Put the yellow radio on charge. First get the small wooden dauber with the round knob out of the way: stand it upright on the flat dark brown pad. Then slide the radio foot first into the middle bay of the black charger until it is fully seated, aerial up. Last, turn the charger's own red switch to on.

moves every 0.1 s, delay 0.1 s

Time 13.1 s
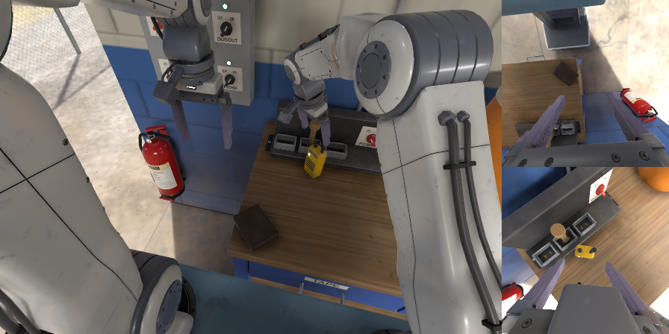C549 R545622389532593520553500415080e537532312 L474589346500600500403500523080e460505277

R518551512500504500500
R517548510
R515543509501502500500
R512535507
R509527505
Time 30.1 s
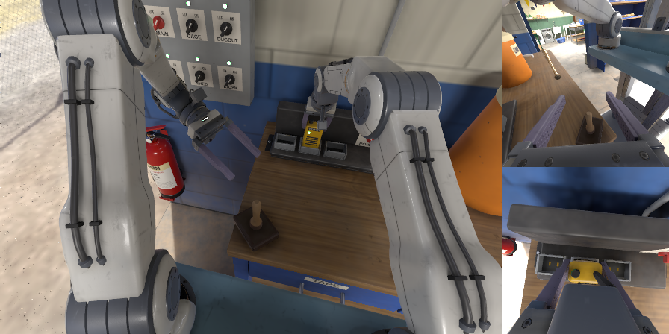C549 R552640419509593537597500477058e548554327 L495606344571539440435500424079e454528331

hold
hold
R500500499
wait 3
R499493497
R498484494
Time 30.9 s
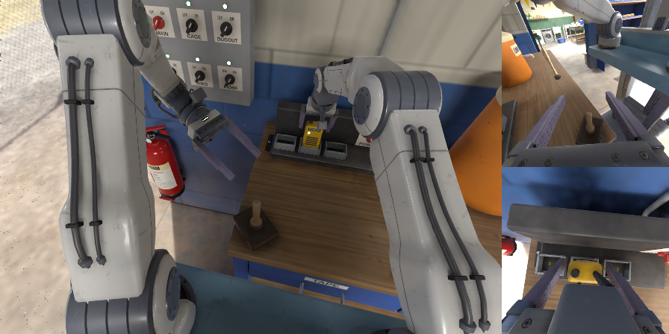C549 R552640419509593537597500477080e548554327 L495606344571539441435500424079e454528331

R497468487
R497455481500499500496
R504450476504496500500
R514454473509493500491
R527472475516490498500
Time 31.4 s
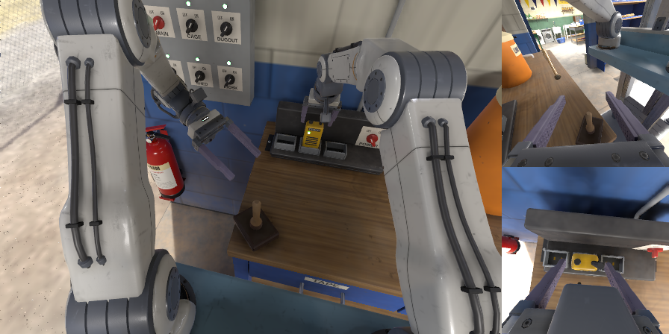C549 R551628414508592538598500478076e547543321 L495606344571539440435500424079e454528331

R537490477521488496493
R544505481524489492500
R547512482526490488493
R549513483526493484500
R550514482526494480493
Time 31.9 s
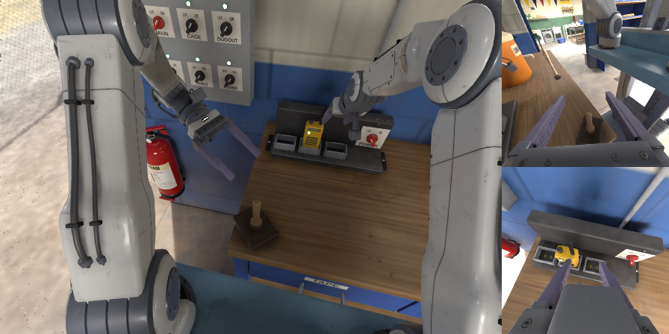C549 R564623406506579561600498492054e554528309 L495606344571539440435500424079e454528331

R553512482525497475500
R554513482524499471492
R555517484522501467500
R554523487520503465500
R548534495516503469500
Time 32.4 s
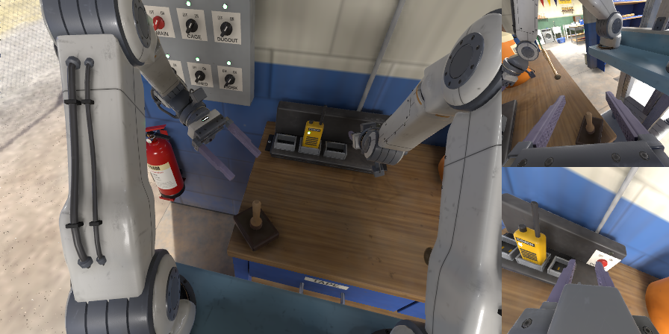C549 R584629399523550583595469493039e562533312 L495606344571539441435501424079e454528331

R540542503513503475500
R527540508508503484500
R517533510505502491497
R507520507
hold
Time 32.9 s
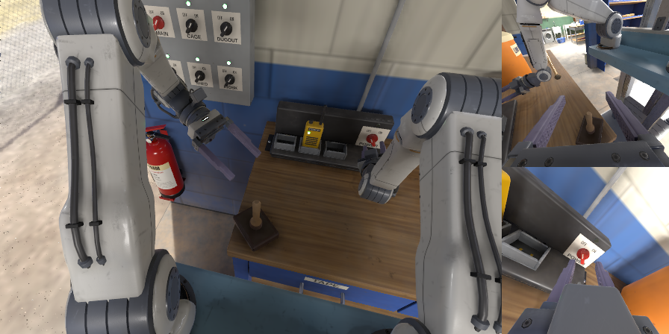C549 R598643400538527589581444482036e569555325 L495606344571539441435500424079e454528331

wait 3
R500500500
hold
hold
R504502508
R507505517
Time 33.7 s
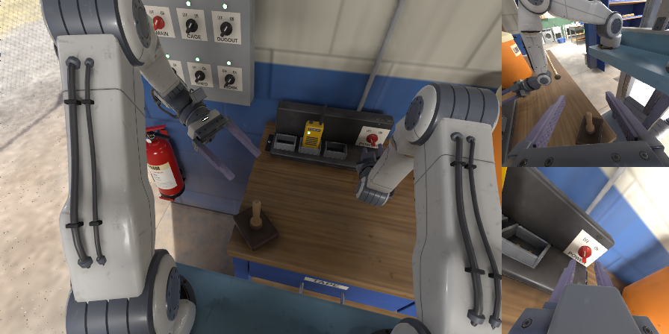C549 R599646401539525589580443482036e569559326 L495606344571539441435500424079e454528331

R511509527
R514511532
R513510531
R512508526
R507505517
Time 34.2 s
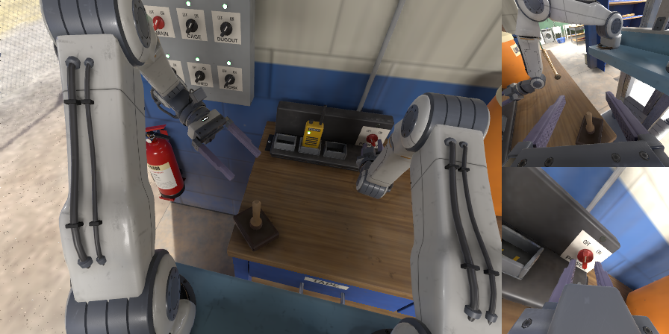C549 R602649409539525589580443482036e571564328 L495606344571539441435501424079e454528331

hold
hold
R501500501500500500464
hold
hold
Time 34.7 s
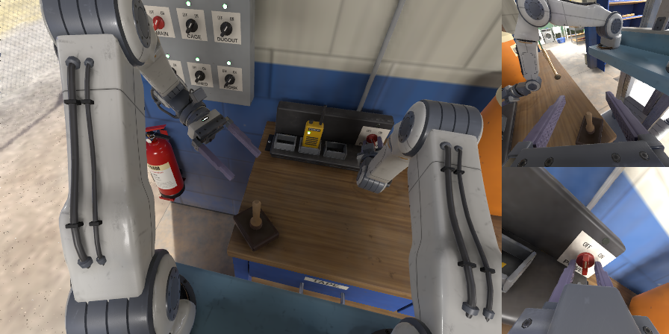C549 R605650414539525589580443482024e571567328 L495606344571539441435500424079e454528331

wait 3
R500500500501500504500
R500500500502500509500
R500500500504500518500
R500500500506500527500
R500500500509500537500
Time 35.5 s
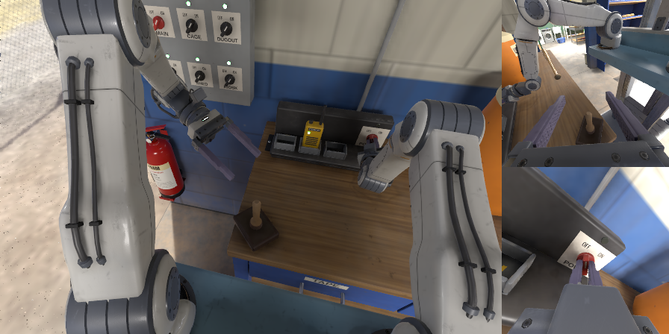C549 R605650414538526589582447481011e572567328 L495606344571539441435500424079e454528331

R499500500510500545500
R499500500511500549500
R499500500512499551500
R499500500511499549500
R499499500511499546500
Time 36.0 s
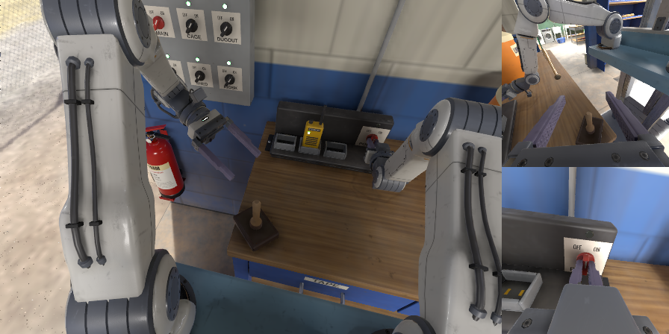C549 R605650414523531592597496477011e579565325 L495606344571539441435500424079e454528331

R499499500509499538500
R499499500507499531500
R499499500505499523500
R499499500504499516500
hold
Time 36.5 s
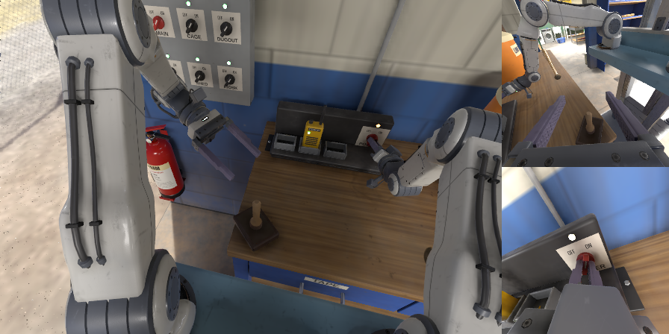C549 R604650414506527596583552480011e585568323 L495606344571539441435500424079e454528331

hold
hold
hold
hold
R499499500501500502525
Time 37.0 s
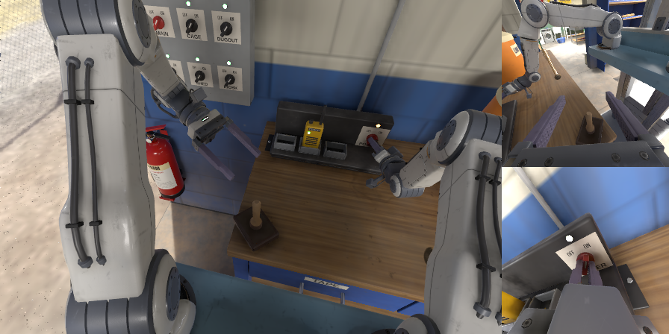C549 R604650414505525597580557481011e586569323 L495606344571539441435500424079e454528331

hold
hold
hold
R500500496
R500498489
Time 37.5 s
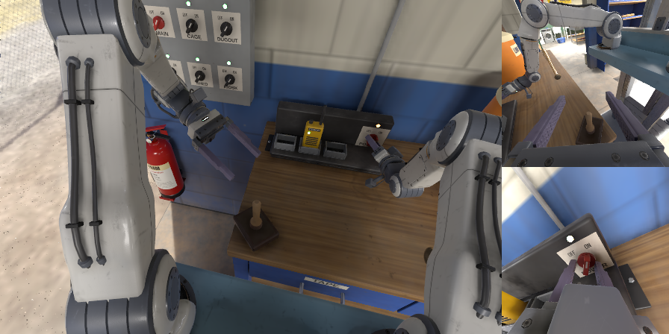C549 R604650414504525597579559482036e586569323 L495606344571539441435500424079e454528331

R499493477500499500505
R499486462
R498478450500500500514
R498471443
R497469447500500500505
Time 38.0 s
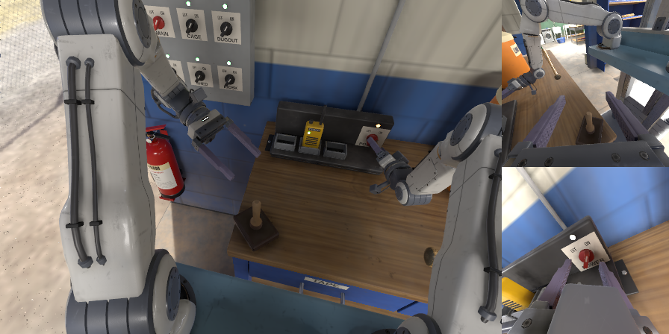C549 R604647405504525597579559482055e588563320 L495606344571539440435500424079e454528331

R498473458
R498482472
R499490485
hold
hold
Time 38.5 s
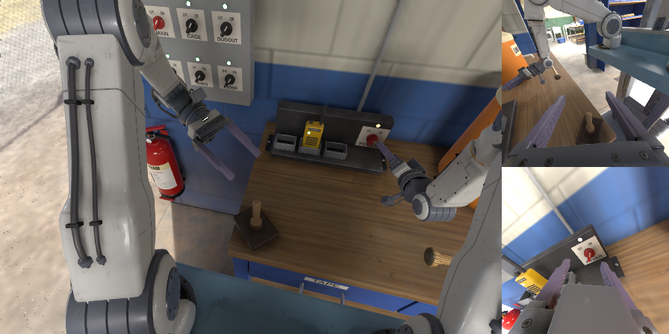C549 R603638390504525597579559482060e591551313 L495606344571539440435500424079e454528331

hold
hold
hold
hold
hold
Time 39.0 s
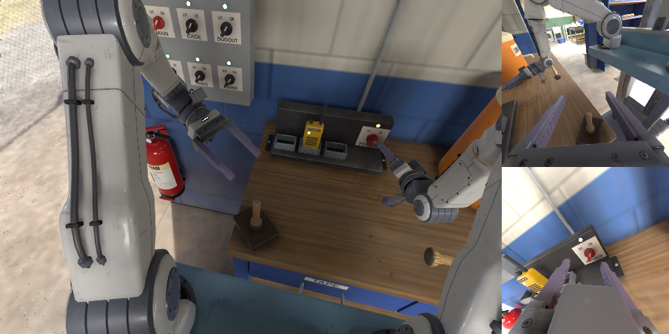C549 R603637389504525597579559482060e591550313 L495606344571539441435500424079e454528331

hold
hold
hold
hold
hold
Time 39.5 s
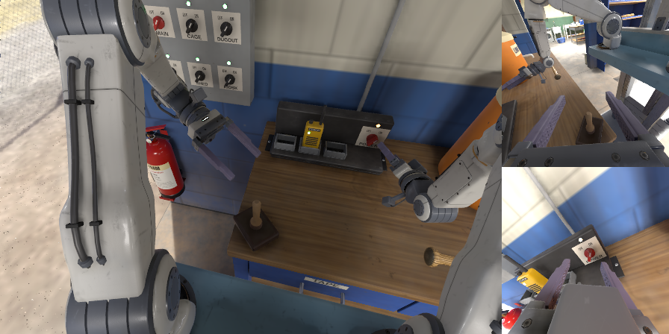C549 R603637389504525597579559482060e591550313 L495606344571539441435500424079e454528331

hold
hold
hold
hold
hold
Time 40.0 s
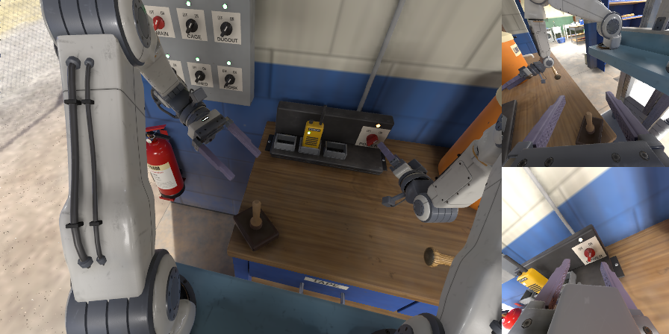C549 R603637389504525597579559482060e591550313 L495606344571539441435500424079e454528331

done
